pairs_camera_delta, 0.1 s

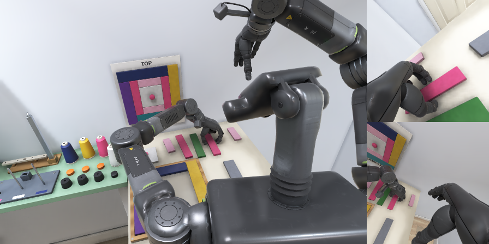R 178 -159 636, 7 84 54, -3 -54 84, 96, tips 15 -12 123, 21 106 124, 4 106 125, -13 107 122, -28 104 102. L 131 90 990, 7 83 55, -97 17 -15, 44, tips 15 -18 124, 23 -76 125, 7 -76 125, -10 -40 66, -21 -39 60. Base. Camera 640, -7 -83 -55

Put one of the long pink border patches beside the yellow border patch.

R: position x=+0 y=+0 z=+0 | L: position x=+0 y=+0 z=+0 grip=-13 thumb thumb_x=+0 thumb_y=-8 thumb_z=+0 index index_x=+0 index_y=+9 index_z=+0 middle middle_x=+0 middle_y=+9 middle_z=+0 ring ring_x=+0 ring_y=+0 ring_z=+0 little little_x=+0 little_y=+0 little_z=+0 | base forward=+0 left=+0 turn_left=+0.0
